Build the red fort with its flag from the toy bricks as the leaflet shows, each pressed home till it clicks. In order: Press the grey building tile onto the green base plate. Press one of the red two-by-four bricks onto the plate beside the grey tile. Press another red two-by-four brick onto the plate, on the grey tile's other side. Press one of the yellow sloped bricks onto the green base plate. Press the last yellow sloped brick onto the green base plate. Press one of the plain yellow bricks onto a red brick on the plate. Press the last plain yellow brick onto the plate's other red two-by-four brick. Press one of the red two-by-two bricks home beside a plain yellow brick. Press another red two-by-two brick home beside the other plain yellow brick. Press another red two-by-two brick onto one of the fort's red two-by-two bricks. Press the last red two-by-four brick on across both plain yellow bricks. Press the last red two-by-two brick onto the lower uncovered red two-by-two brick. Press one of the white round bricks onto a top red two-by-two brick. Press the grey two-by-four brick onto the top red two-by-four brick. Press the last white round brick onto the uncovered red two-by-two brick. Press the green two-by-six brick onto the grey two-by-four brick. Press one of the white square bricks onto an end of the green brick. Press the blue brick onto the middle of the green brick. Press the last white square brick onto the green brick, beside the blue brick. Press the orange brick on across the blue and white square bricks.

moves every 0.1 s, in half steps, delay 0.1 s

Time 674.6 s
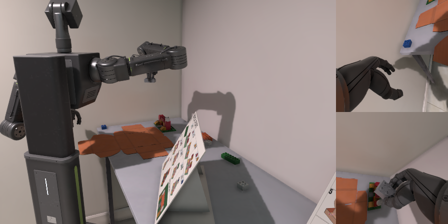C516 R474558638501600500529500596027t513518604i520558605m505558605r491536547l482535542e511522553 L357627631500600500472500404049t513492604i520430606m505430605r492466555l482467550e312605548

hold
hold
hold
hold
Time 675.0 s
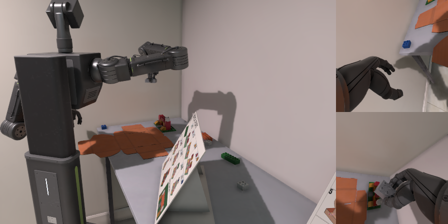C516 R475559638500600500529500596027t513518604i520558605m505558605r491536547l482535542e511522553 L358627631500600500472500404049t513492604i520430606m505430605r492466555l482467550e312605548

hold
R509522507500502500500
R516548521500508500500
R527580536500524500500
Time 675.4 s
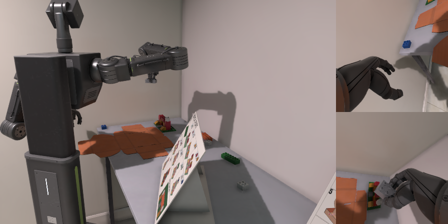C516 R475560638500600500529500596027t513518604i520558605m505558605r491536547l482535542e511522553 L358627631500600500472500404049t513492604i520430606m505430605r492466555l482467550e312605548

R534602545500542500500
R540614549502554500500
R542620551502560500500e482534566
R542622551502562498500e472526577
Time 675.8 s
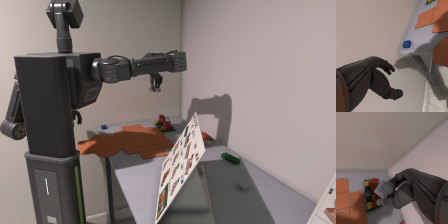C516 R481577646500600499550501587027t513518604i520558605m505558605r491536547l482535542e510527559 L358627631500600500472500404049t513492604i520430606m505430605r492466555l482467550e312605548

R543622553502562498500e463524587
R543622553502562498500e457532590
R543622553502562498500e450536591
R540622549502562498500e443542589
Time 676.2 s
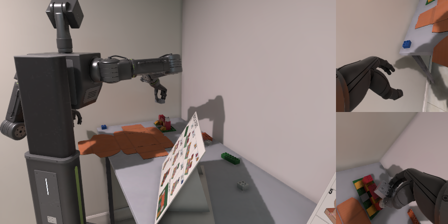C516 R488597655499600499576501565027t513518604i520558605m505558605r491536547l482535542e505531572 L358627631500600500472500404049t513492604i520430606m505430605r492466555l482467550e312605548

R536616545502558498500t500515497i500493499e439552584
R525600532502548498500e444552569
R516578519502534498500
R507550507
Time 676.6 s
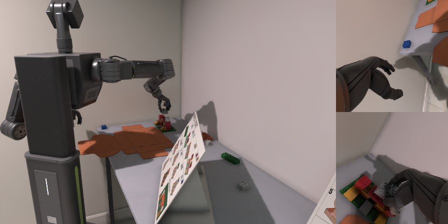C516 R494615662500600499592501539027t512518604i520558606m505558605r491536547l482535542e496539586 L358627631500600500472500404049t513492604i520430606m505430605r492466555l482467550e312605548

hold
R500508500502504500500
hold
hold
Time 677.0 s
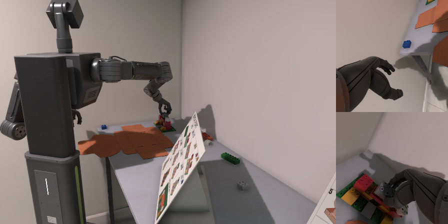C516 R495620662500600500594500533027t512518604i520557606m505558605r491536547l482535542e493542589 L357627631500600500472500404049t513492604i520430606m505430605r492466555l482467550e312605548

R498498498
R498500498
R498504496502502502500
R498508496502504502500
R500508496
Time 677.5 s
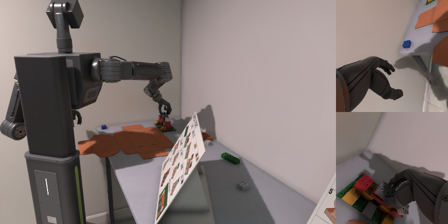C516 R495621662499600500595500533027t512518604i520557606m505558605r491536547l482535542e493543589 L357627631500600500472500404049t513492604i520430606m505430605r492466555l482467550e312605548

R500508498
R500506498t502516496m500493498
R498504498
R498504498
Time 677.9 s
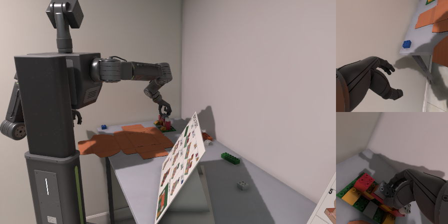C516 R495622662499600501595501531027t512518604i520558606m505558605r491536547l482535542e492544589 L357627631500600500472500404049t513492604i520430606m505430605r492466555l482467550e312605548

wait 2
Rt501512497i499494498m500494498
R500500500t500504500i500498500m500498500
Rt500499500i500501500m500501500
R500498498t500499500i500502500
R498492498t500499500i500502500m500502500
R500482498t500498500i500503500m500503500
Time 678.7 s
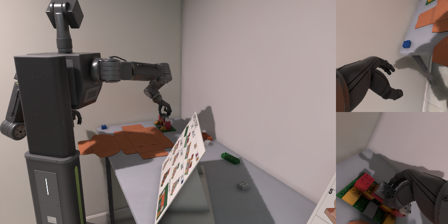C516 R495622662499600501595501531030t512516604i521559606m505559606r491536547l482535542e492544589 L357627631500600500472500404049t513492604i520430606m505430605r492466555l482467550e312605548

R500474498t500496500i500504500m500505500
R498468498t501504500i499496500m500496500r501498508l501498508
R498474498498500498500t501506500i499494500
R496480498
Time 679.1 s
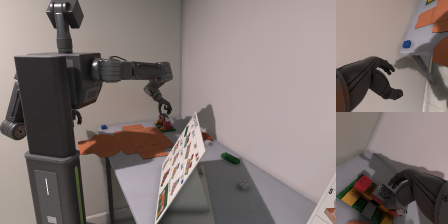C516 R495619662499600501595500531032t512516605i520560606m505561606r492534551l482533546e493543588 L357627631500600500472500404049t513492604i520430606m505430605r492466555l482467550e312605548

R498486498t500506500i500493500m500494500l500500502
R498490498t500505500i500494500m500494500
Rt500505500i500494500m500494500
Rt500504500i500493500m500494500
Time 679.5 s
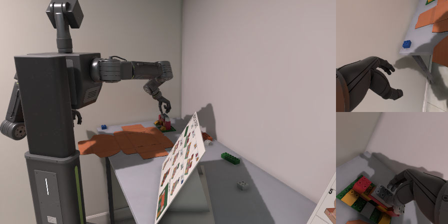C516 R494617662500600500595500531017t513523605i520552606m505553606r492534555l482533550e493541588 L357627631500600500472500404049t513492604i520430606m505430605r492466555l482467550e312605548

R498500498t500505500i500493500m500494500
R498502498t500505500i500493500m500494500
R498504498t500505500i500494499m500494499
R500506498t500505500m500495499
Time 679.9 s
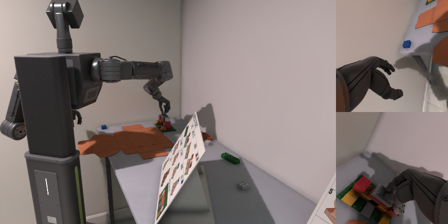C516 R494617662500600500595500531004t513529605i520545606m505546606r492534555l482533550e493541588 L357627631500600500472500404049t513492604i520430606m505430605r492466555l482467550e312605548

R500506498t500505500
R500508498t500505500
R498508498t500503499
R498510498t501508497i499496499m499496499r500500499l500500499
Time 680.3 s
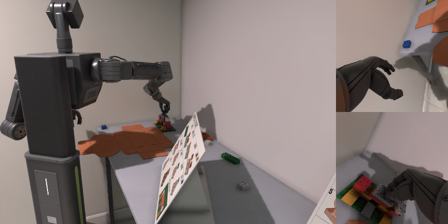C516 R494618662500600500595500531000t513533605i520542605m505542605r492534555l482533550e493542588 L357627631500600500472500404049t513492604i520430606m505430605r492466555l482467550e312605548

R498512498t501515494i498493497m499493496r500500498l500500498
R498516498t502518492i497491496m499491495r500500497
R500520498l501500498
R498524498r500500498l501500498
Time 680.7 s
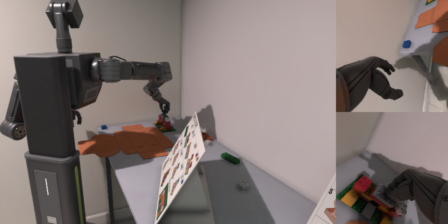C516 R494619662500600501595500531000t512537604i520540605m505540604r492534553l482533548e493543589 L357627630500600500472500404049t513492604i520430606m505430605r492466555l482467550e312605548

R498526496i498493497r500500498
R498528496r500500498l500500498
Rr500500498l500500498
Rt502507498i499498499m500497499r500500498
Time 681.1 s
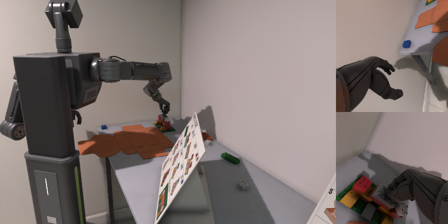C516 R494619662500600501595499531000t512537603i519538604m505540604r492533551l483533546e492544589 L357627630500600500472500404049t513492604i520430606m505430605r492466555l482467550e312605548

Rt501501500i501502501m500501501r499500498l500500498
Rr499501499l500501499
Rt500502499i501502501r499502500l500501500
Rt500503498i501503501l500501501
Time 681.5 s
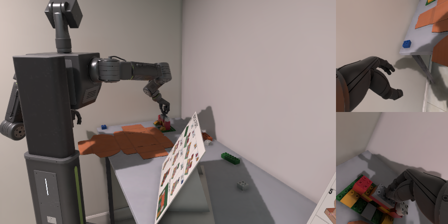C516 R494620662500600501595499531000t512534604i519538604m505540604r491534549l482534544e492544589 L357627630500600500472500404049t513492604i520430606m505430605r492466555l482467550e312605548

R500518498t501507497i501501500m500500499r500501502
R500508498t502513495i500498499m500497498r500500501e498494502
R500498498t503518493i499496498m499494497r500500499l500500499
R498486498l500501498
R499474488t503513495i499500500m501497498l500500499
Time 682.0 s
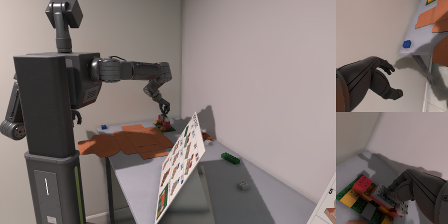C516 R494620662500600500595500531000t511535603i519537604m504540604r492535550l482534545e492543589 L357627631500600500472500404049t513492604i520430606m505430605r492466555l482467550e312605548

R499464468500498500500t502496500i501512502m502508501r500500502l500500501
R503466438500492500500t501478502i502526503m502523502r500499506l501498505e540458456
R506478403500484500500t501472501i501526501m501526501l500499503e556454431
R510490379500478500500t500476501i500521500m501523501e566462404
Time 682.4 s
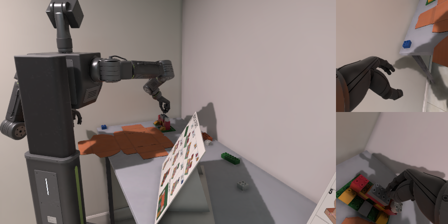C516 R494615658500600500595500533001t513533603i520547606m504546605r492534551l482534546e496539585 L357627631500600500472500404049t513492604i520430606m505430605r492466555l482467550e312605548

R510500363500474500500i499512499r500500502l500500501
R516506358498472500500t500495500i499506499
R524512359498472500500
R539520366498472500500l500500501
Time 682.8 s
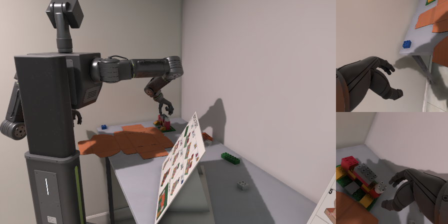C516 R497615638501600501589499545046t513510604i520569606m505569606r492534555l482533548e507534568 L358627631500600500472500404049t513492604i520430606m505430605r492466555l482467550e312605548

R554530375500472502500l500500501e533522341
R566538384500472502500e519526344
R577544391500472500500l501500501
R584548399500472498500
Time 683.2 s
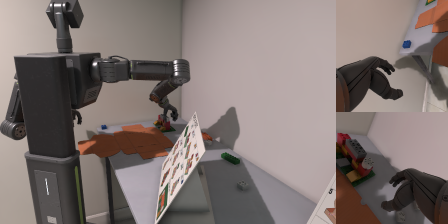C516 R504619618500600501581500559048t513509605i520570605m505569606r492534555l482533549e513537543 L358627631500600500472500404049t513492604i520430606m505430605r492466555l482467550e312605548

R584548404500472498500
R573548417500476500500
R555544435500482500500
R533536459500488500500
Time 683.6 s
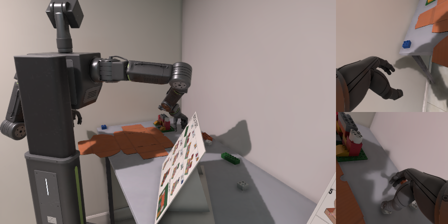C516 R518627602500600500571500571048t513509605i520570605m505569606r492534555l482533550e512539525 L358627631500600500472500404049t513492604i520430606m505430605r492466555l482467550e312605548

R516520479
R505508492
hold
hold
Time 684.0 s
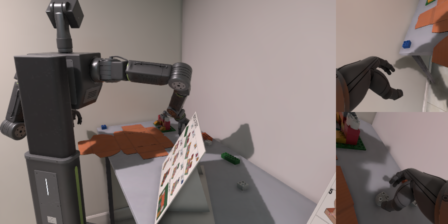C516 R523632597500600500567500574048t513509605i520570605m505569606r492534555l482533550e512539522 L358627631500600500472500404049t513492604i520430606m505430605r492466555l482467550e312605548

hold
R495514492500502498500t500505500i500495500m500495500
R493528487500504498500
R493538487t500505500i500495500m500495500
R495538490500504500500t500504500i500495500m500494500
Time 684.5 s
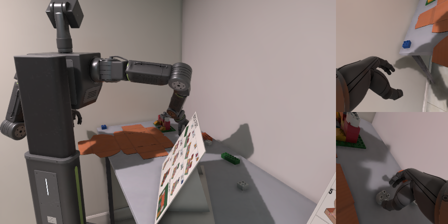C516 R522634596500600500568500574042t513512605i520566605m505566606r492534555l482533550e512539523 L358627631500600500472500404049t513492604i520430606m505430605r492466555l482467550e312605548

R496528496t500504500i500495500m500494500
Rt500504500i500495500m500494500
Rt500504500i500495500m500494500
Rt500504500i500495500m500494500
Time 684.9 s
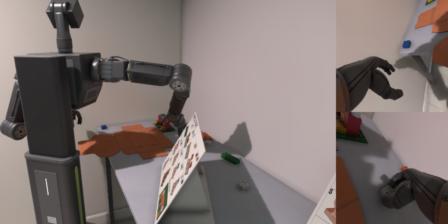C516 R522639595500600500569500573031t513516605i520561605m505559606r492534555l482533550e512541526 L358627631500600500472500404049t513492604i520430606m505430605r492466555l482467550e312605548

R498498498t499500500i500495500m500499500
Ri500497500m500500499
Rt500507498m500496498
Rt501514497i499496498m500493497r500500497l500500498
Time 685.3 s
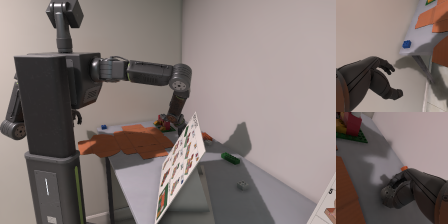C516 R522639595500600500569500573028t512516605i520557606m505557606r492534555l482533550e512541526 L358627631500600500472500404049t513492604i520430606m505430605r492466555l482467550e312605548

R498484498t502512498i499497499m500494499
R498456498t501512498i499495498m500494498
R498422500500504500500r500500498l501500498
R496390502500510500500r500500498
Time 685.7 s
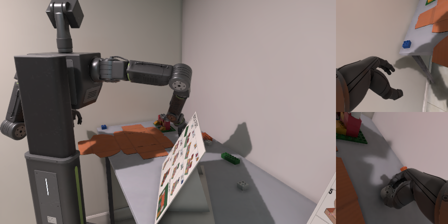C516 R522637595500600500569500572026t513518604i520557605m505556606r492534553l482533548e512540524 L358627631500600500472500404049t513492604i520430606m505430605r492466555l482467550e312605548

R489376517500514500500t501512498m499493498r500500498l501500498
R479378540500516500500t501514497i499494499r500500498l500500498
R468400569498516500500t501516496m500492497r500500498
R456434598498516500500i499493498m500492497r500500498l500500498
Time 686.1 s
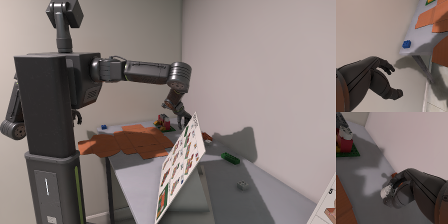C516 R521619597500600501574499568026t513518605i520557605m505556605r492534551l483533546e511537516 L358627630500600500472500404049t513492604i520430606m505430605r492466555l482467550e312605548

R448464619500518500500r500501498
R445484629500518500500l500501499
R443492631500518500500
R441496632500518500500
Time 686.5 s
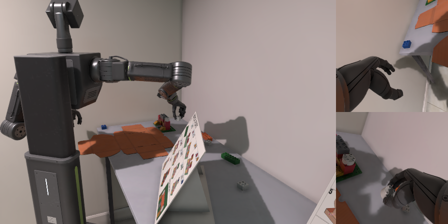C516 R514611615500600500580500560025t513519604i520557605m505556605r492534549l482533544e513538533 L358627631500600500472500404049t513492604i520430606m505430605r492466555l482467550e312605548

R441498632502518500500r500501499l500501499
R441498630502518500500
R441498630502518500500
R441498630500516500500e436500648
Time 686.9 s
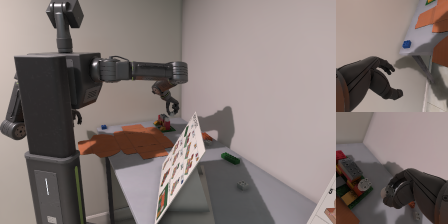C516 R505611637500600500586501551025t513519604i520557605m505556605r492535548l482535543e510540558 L358627631500600500472500404049t513492604i520430606m505430605r492466555l482467550e312605548

R441498630500516498500e422486647
R443498631502516498500e410488642
R445506627502518498500e397496631
R450520621502518498500e386514618
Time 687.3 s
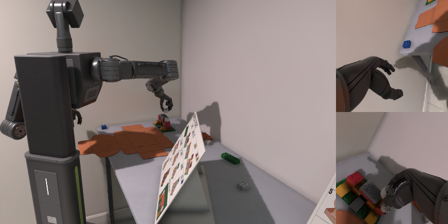C516 R496611658500600499590501543025t513519604i520557605m505556605r492535547l482535543e499539581 L358627631500600500472500404049t513492604i520430606m505430605r492466555l482467550e312604548

R460534598502514498500e392530596
R473548563502510500500
R487546531502506500500
R497530510
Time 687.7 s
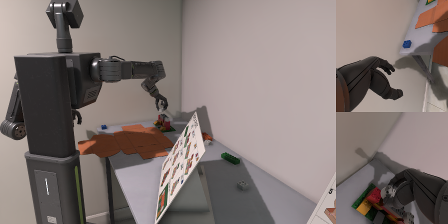C516 R489616675500600499594501535025t513519604i520557605m505556605r492535547l482535543e482543598 L357627631500600500472500404049t513492604i520430606m505430605r492466555l482467550e312605548

R500514500
hold
hold
hold
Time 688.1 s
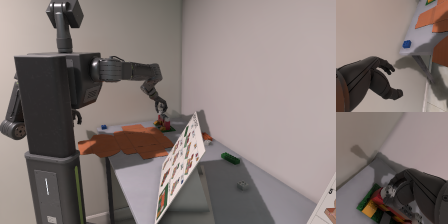C516 R488620677500600499594500534025t513519604i520557605m505556605r492535547l482535543e479546600 L357627631500600500472500404049t513492604i520430606m505430605r492466555l482467550e312605548

hold
hold
R502498498
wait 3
R500504498498498498500
R500508498494494497500
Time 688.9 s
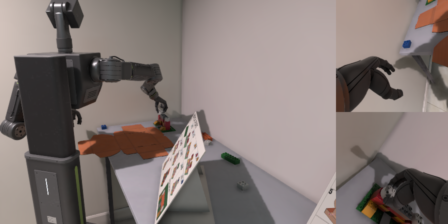C516 R488620677500600500594500534025t513519604i520557605m505556605r492535547l482535543e479546600 L357627631500600500472500404049t513492604i520430606m505430605r492466555l482467550e312605548

R500510498
R500508498496496498500
R500506498
R498504498
